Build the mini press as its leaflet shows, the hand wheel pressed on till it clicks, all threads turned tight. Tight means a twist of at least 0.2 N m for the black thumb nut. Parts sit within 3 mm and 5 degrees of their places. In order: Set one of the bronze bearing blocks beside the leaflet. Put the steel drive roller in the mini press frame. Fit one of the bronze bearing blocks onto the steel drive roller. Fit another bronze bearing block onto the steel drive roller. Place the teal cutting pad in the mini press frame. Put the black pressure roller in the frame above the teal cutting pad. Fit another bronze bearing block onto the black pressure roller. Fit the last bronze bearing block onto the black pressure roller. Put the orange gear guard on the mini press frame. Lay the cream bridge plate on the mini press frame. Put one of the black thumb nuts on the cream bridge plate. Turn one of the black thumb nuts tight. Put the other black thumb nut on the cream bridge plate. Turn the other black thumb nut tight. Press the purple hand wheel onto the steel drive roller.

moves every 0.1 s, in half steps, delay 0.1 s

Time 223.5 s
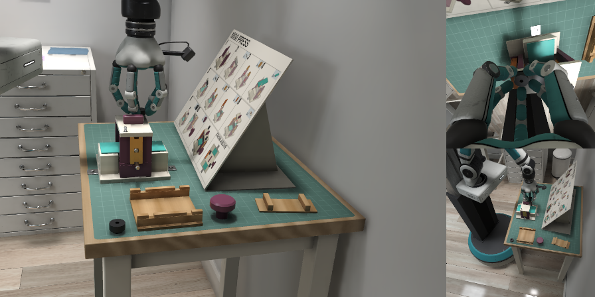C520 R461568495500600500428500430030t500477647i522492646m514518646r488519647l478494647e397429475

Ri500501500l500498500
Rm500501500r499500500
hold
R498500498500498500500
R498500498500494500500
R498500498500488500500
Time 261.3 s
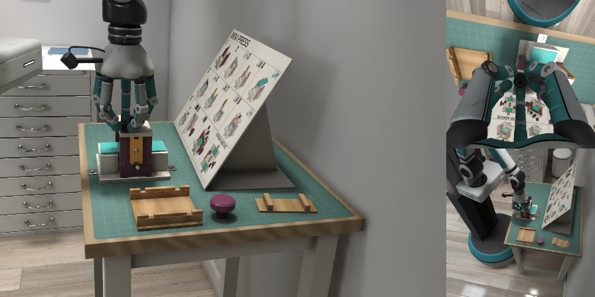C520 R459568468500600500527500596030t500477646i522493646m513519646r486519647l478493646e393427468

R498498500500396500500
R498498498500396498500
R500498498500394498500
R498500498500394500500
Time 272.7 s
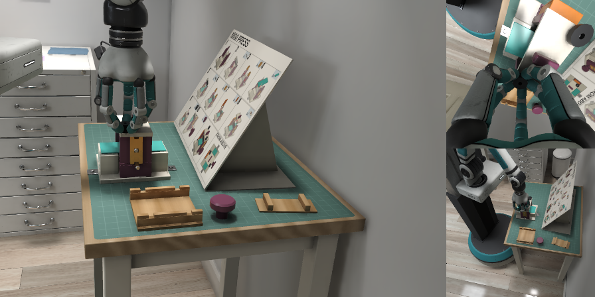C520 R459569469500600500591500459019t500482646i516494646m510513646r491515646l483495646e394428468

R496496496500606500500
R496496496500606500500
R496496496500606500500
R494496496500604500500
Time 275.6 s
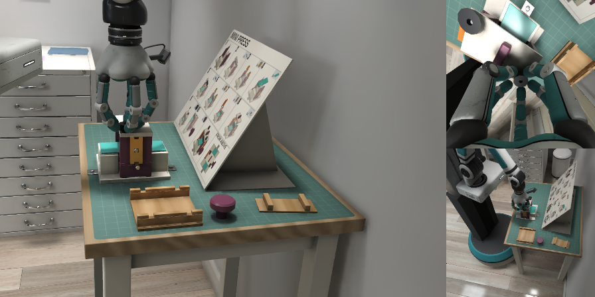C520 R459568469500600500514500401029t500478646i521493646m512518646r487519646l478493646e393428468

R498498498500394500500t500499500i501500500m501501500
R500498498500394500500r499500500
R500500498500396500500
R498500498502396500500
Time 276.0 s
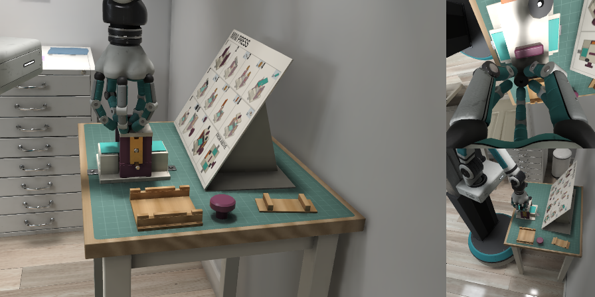C520 R459568468500600500580500440030t500477646i522493646m513519646r487519647l478493646e394428468

R498498498502396500500
R498498498500394500500
R498498498500394500500l500499501
R498498500500396500500
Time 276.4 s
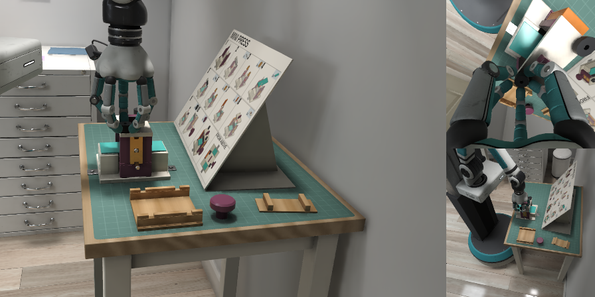C520 R458568468500600500599500515030t500477646i522493646m513519646r486519647l478493646e394428468

R500498500500396498500
R500500498500394498500
R498500498500394500500
R498498498500396500500
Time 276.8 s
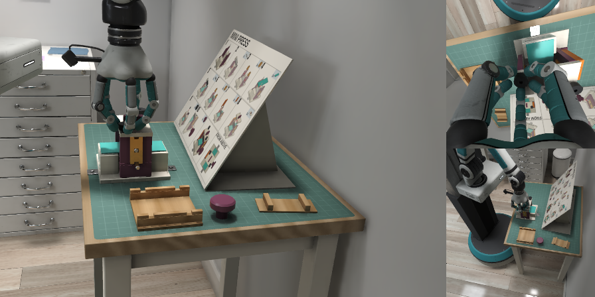C520 R459569468500600500559500581030t500477646i522493646m513519646r486519647l478492647e393428468

R498498498500396500500
R498498498500396500500
R498498500500394500500
R500498500500394500500
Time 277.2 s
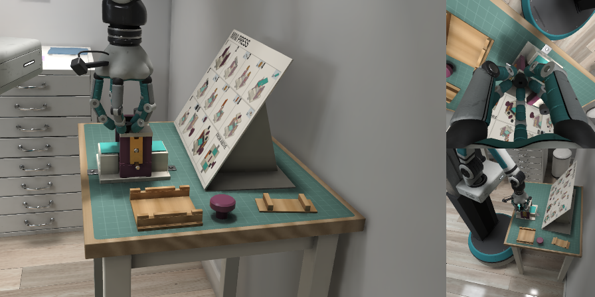C520 R459568469500600500484500599031t500477646i522493646m513519646r486519647l478492647e393428468

R500500498500396500500
R498500498500396500500
R498498498500394500500
R498498498500394500500
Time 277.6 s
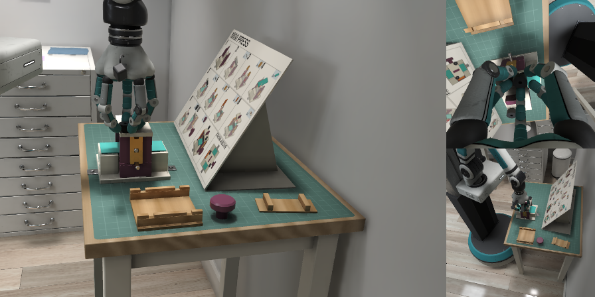C520 R459568468500600500419500558031t500477646i522493646m513519646r486519647l478492647e394428468

R498500498502408498500
R498500500502448500500
R498498498500484500500
hold
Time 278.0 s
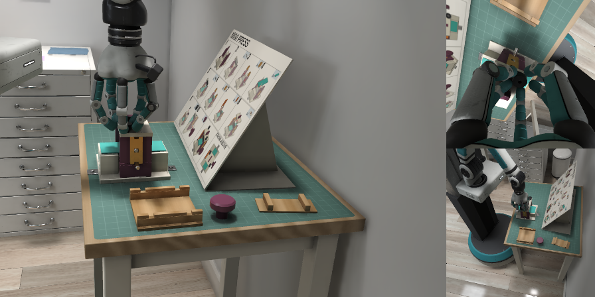C520 R459568469500600500402500518031t500477646i522493646m513519646r486519647l478492647e394428468

hold
R498502500500502500500t500502500i499501501m500499501r502498500l503501500
R500504500500506500500t500505500i496501501m498497501r503496500l506502500
R500502498500512500500m498496500r503496500
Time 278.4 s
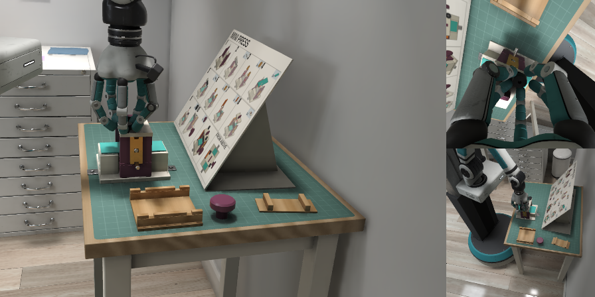C520 R459569469500600500402500520028t500479647i521493647m513518647r487518647l480493647e394428468

R498500498500522500500t500505500i494502500m497495500r503495500l506502499
R496500498500554500500t500501500i494502500m497495500r503495500l501500499
R498500498500588500500t500500499i494502500m499499500r500499500
R498500498500602500500t500507497i491503495m494493495r505492495l511503495
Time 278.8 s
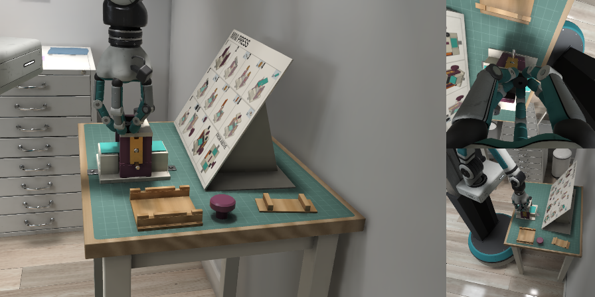C520 R459569469500600500417500556022t500480647i517494648m511515648r489515648l480494648e394428468

R498500498500606500500t500518490i478508484m486482485r514481484l526508484
R498500498500606500500t500527483i467511471m479472473r521471472l537512472
R498498498500606500500t500527481i465511469m478471471r522469469l538512469
R498498498500606500500i465510471l537513470
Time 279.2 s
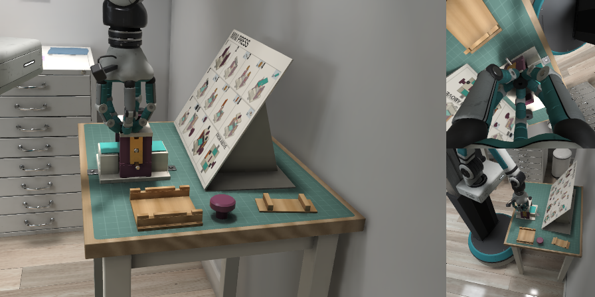C520 R459569469500600500482500598018t500483646i515496646m511513646r490514646l483494647e394428468

R498496498500606500500l536513470
R498496498500606500500
R498496498500606500500t500525483m477472472
R498496498500606500500
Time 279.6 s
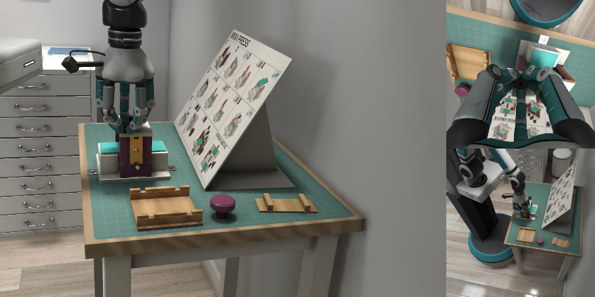C520 R459569469500600500558500581018t500484646i515496646m511513646r491515646l484495646e394428468

R498496498500604500500
R498496498500604500500
R498496496500606500500
R498496496502606500500
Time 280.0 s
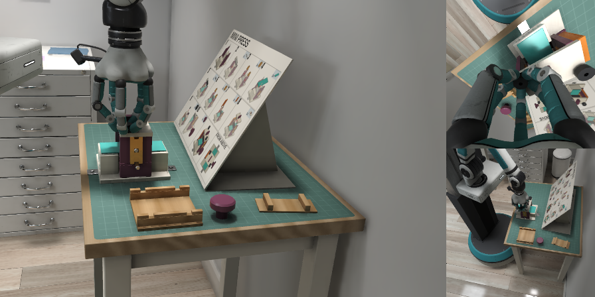C520 R459569469500600500599500516018t500484646i516496646m511513646r491515646l484495646e394428468

R498496496502598500500i465509471m475473471r521468470l535513471
R498496496500562500500
hold
R498496496500504500500
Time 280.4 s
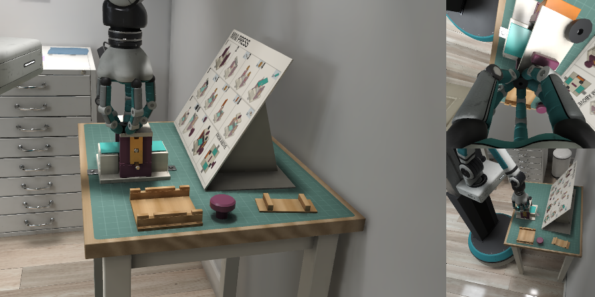C520 R459569469500600500595500469018t500484646i516496646m511513646r491515646l484495646e394428468

hold
hold
R498496496500520500500
R498496496500544500500
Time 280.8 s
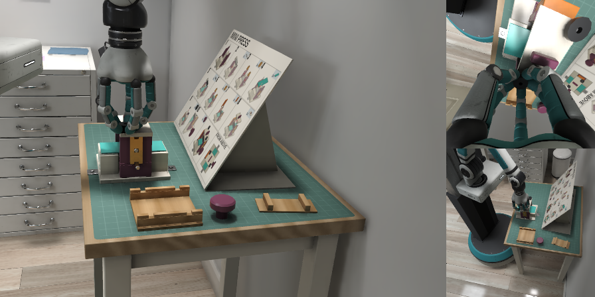C520 R459570469500600500593500463018t500484646i516496646m511513646r491515646l484495646e394428468

R498496496500552500500
R498496496500552500500i464508470m474474471r520468470l535514471
R498496496500554500500
R498496496500554500500
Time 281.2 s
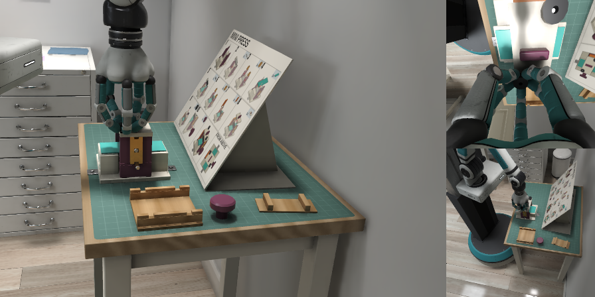C520 R459570469500600500571500430018t500483646i515495646m511513646r491515646l484495646e395428468

R496496496500554500500
R496496496500554500500
R496496496500554500500
R496496496500554500500
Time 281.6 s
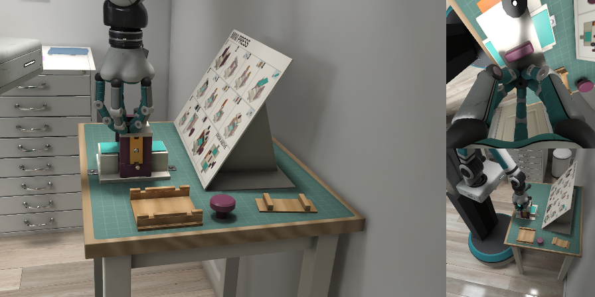C520 R459570469500600500538500407018t500483646i515494646m512512646r492515646l483496646e395428468

R496496496500554500500i465510471m472475471r518467469l536511471
R496496496500554500500
R496496496500554500500i468514472m469478472r515464470l538505471
R496496496500554500500i470517473r513464471l539502471
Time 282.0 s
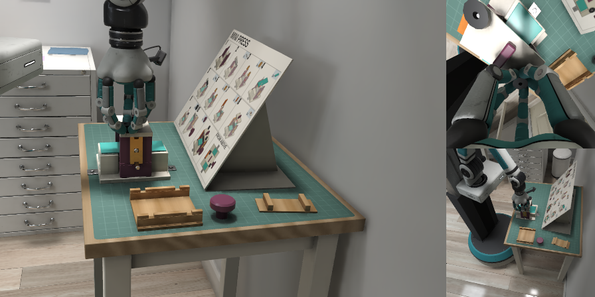C520 R459570469500600500498500400017t500483646i512489645m514510645r497516645l483501646e395428468

R496494496500554500500t501525482i471520473m469480472r510463470l539499470
R496494498500554500500t501526482i472522473r508463471l539496470
R496494498500554500500t501526483i473524474m467483473r506462472l539494471
R498494496500552500500t501526483i474525474m466483473r504461472l539491472
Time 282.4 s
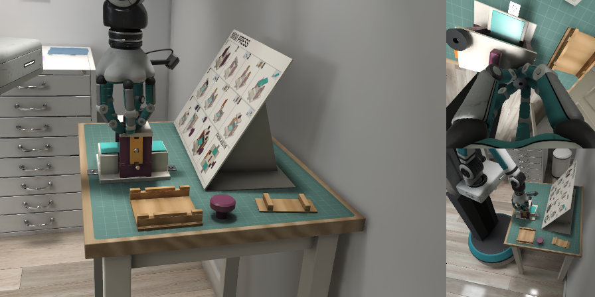C520 R459570469500600501459501409017t500483646i511487645m515508645r500517644l484503645e395428468

R498494496498540500500t501526483i474527474m465484473r503461472l539490472
R496494498498528500500t501526482i475528473r502460471l539488471
R498498498502492500500t502526482i475529473m465485473l540487471
Rt502526482i475530473m464485473r501459471l540485471
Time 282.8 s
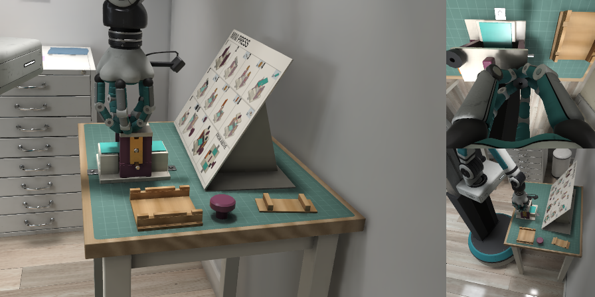C520 R459570469500600501447501415017t500483646i512488645m514509645r499516644l484501646e395428468

Rt502526482i475530473r501458471
R498498500498502500500t502526482i476531472m466484473r501458470l541485470
Rt502526482i476532472l541484470
Rt501517490i479519482m477488485r505470480l531495481
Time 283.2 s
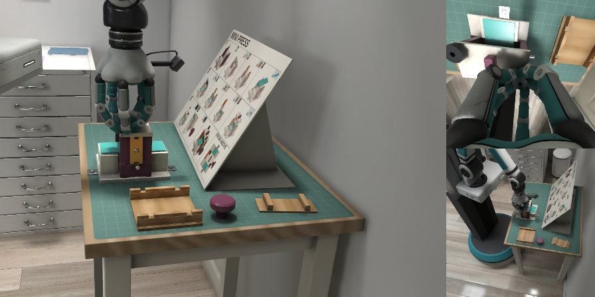C520 R459570469500600501450501413017t500483646i512489645m512510645r498516645l483501646e395428468

Rt500503498i497504498m496498498r500494498l506498498
Rt500499500i500499500m501500500r499500500l499500500
Rr499500500
R498500498t500499500i500501500m499501500r499500500l499499500
Ri501501500r498500500
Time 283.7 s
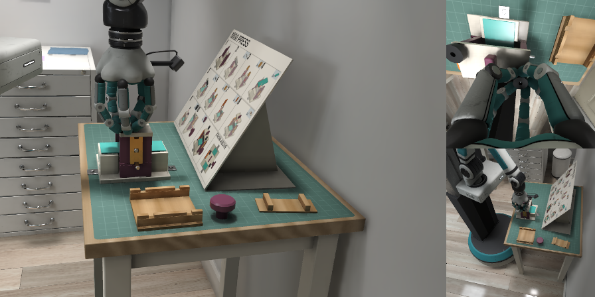C520 R459570469500600501449501414022t500481646i513487646m515511646r498519646l481502646e395428468

Rt500496499i504500499m500504499r496502499l497497499
Ri505500499m500505499l496496500
Rt500496499i505501499r496502499
Rt500499500i502500500m501502500r499501500l498499500
Rt500501501m501500501l499500501
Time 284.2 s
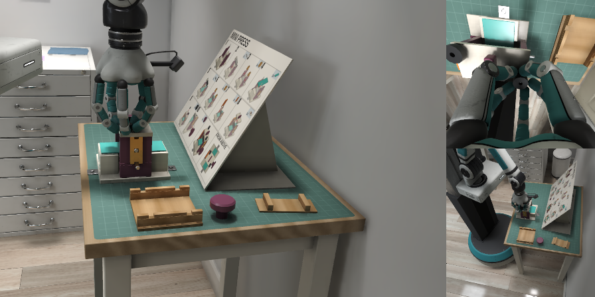C520 R459570469500600501449501414028t500477645i518487645m515515645r494521644l478498646e395428468

Ri499500501
R498496498t500498501i503504501m499504501r495498501l500495501
R498494500498500500500t500503499i499508499m495499498r496493499l506496498
R498492500t500499500i504505501m498503501r493498502l500495500
R498492500498500500500
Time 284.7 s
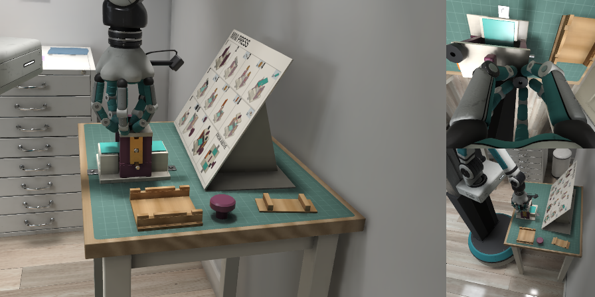C520 R459569469500600500449500414026t500478646i519492646m513517645r490517645l480495646e394428468

R498492498i503500501
hold
hold
hold
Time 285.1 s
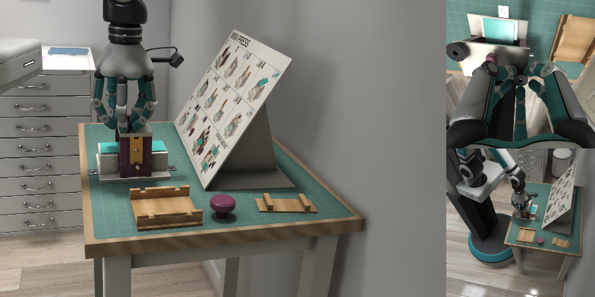C520 R459568469500600499449499414030t500477646i522493647m513518647r487518647l478493646e393427468

R498480498m501501500r499501500
R500460496500498496500
R507458484498486486500
R515468469497474474500
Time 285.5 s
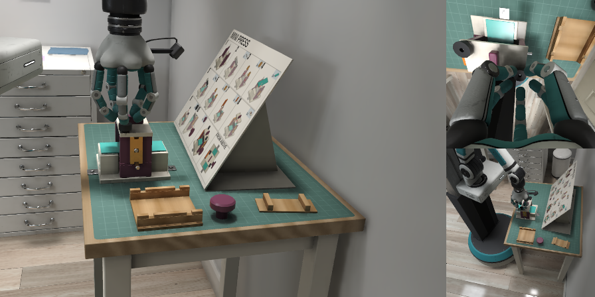C520 R460562467504600499453501412031t500477646i522493647m514519647r486519647l478493646e386426468

R524480455491470466500
R528490447487470466500
R534496439485468473500
R540502431483468483500
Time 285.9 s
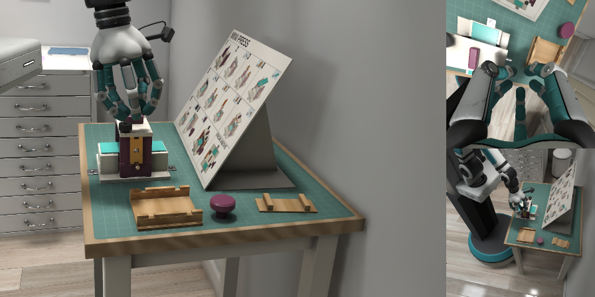C520 R467559457528596496476503403032t500477646i522493647m514519647r486519647l478493646e379426467

R545512428482466493500
R547518426484466501500
R547526426488466514500
R545534428493468526500
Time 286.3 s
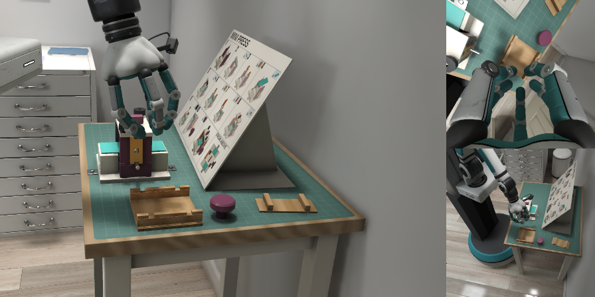C520 R477563441528596493501492400032t500477646i522493647m514519647r486519647l478493646e393428463

R540542437499470534500
R534550449505472536500
R525556463505476528500
R515558473505482520500
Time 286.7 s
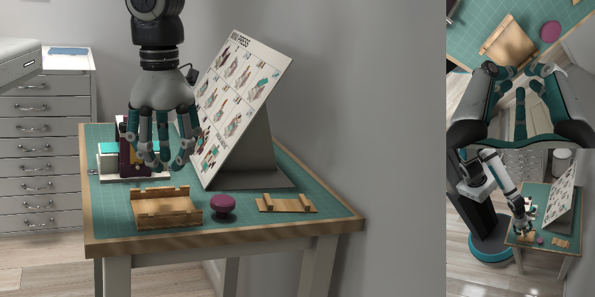C520 R485574430505600498524497403032t500477646i522493647m514519647r486519647l478493646e415437454

R506550486504488510500
R500540496500492504500
R498522500
hold
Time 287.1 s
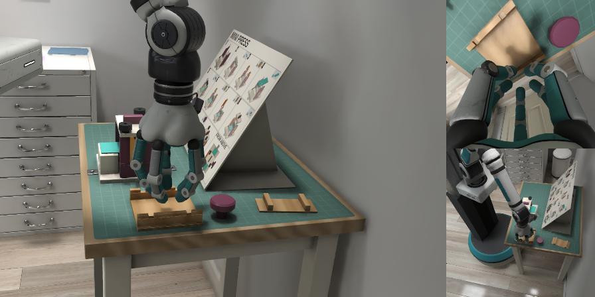C520 R485583428500600499530499405032t500477646i522493647m514519647r486519647l478493646e423442451

hold
hold
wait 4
R500512500502500500500
R500528502
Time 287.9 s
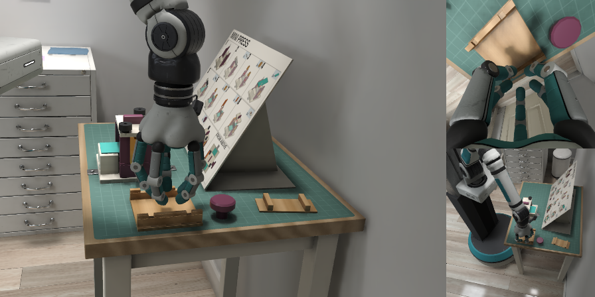C520 R486583428500600499530499405032t500477646i522493647m514519647r486519647l478493646e424443450

R500536500
R500534500
R498528500
R498520500
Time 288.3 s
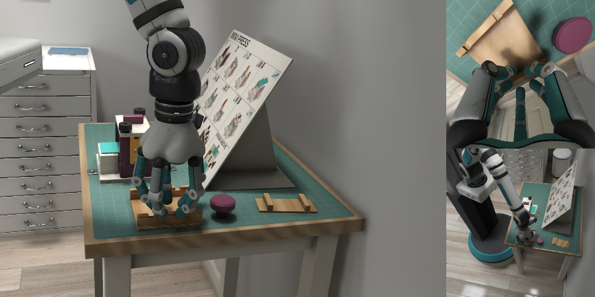C520 R486591429499600500530500405032t500477646i522492647m514519647r486519647l478493646e429447449

R498510498l499500500
hold
R498498500i501500500
hold
